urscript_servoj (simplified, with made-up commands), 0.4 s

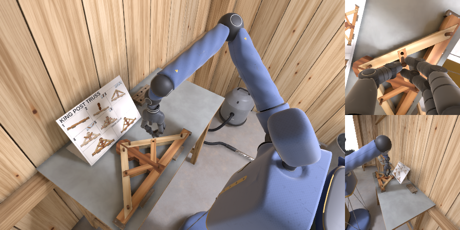R joints 125 18 -110 117 -70 26 -20, 617 16 137, -1 -4 -100, -89 -46 2, 0, tips 0 -11 176, 15 14 178, -15 6 175. Torso joints 648. Base. Camera 192 523 1024, 36 -56 -74, -78 -62 10
servoj([2.1763, 0.3190, -1.9161, 2.0408, -1.2218, 0.4561, -0.3543])
rq_move(255)
set_thumb([0.000, -0.011, 0.176])
set_index([0.015, 0.014, 0.178])
set_middle([-0.015, 0.006, 0.175])
set_torso([0.648])
set_base([0.000, 0.000, 0.0000])

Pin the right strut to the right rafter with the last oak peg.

servoj([2.1304, 0.3078, -1.9386, 2.0283, -1.2163, 0.4319, -0.3639])
set_thumb([0.000, -0.006, 0.174])
set_index([0.015, 0.004, 0.174])
set_base([0.000, 0.000, 0.0003])
